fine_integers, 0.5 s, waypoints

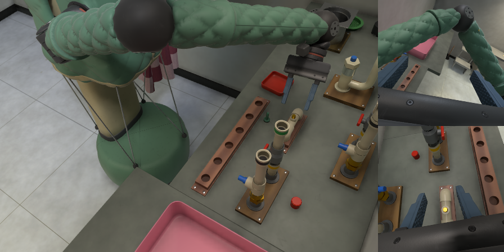R 810 -73 143, 8 -70 -71, -99 -11 0, 52. L 563 42 452, 12 -96 -26, -97 -17 19, 110. Base. Camera 954 -723 817, -40 49 -77, 83 56 -8
80967,-7313,14270,18780,-16763,7645,5159,56278,4174,45164,15927,-11571,10255,11000,0,0,0

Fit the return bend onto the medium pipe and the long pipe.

81197,-5755,10924,17766,-17668,7131,5159,56180,4146,45251,15926,-11589,10270,11000,-1,2,4
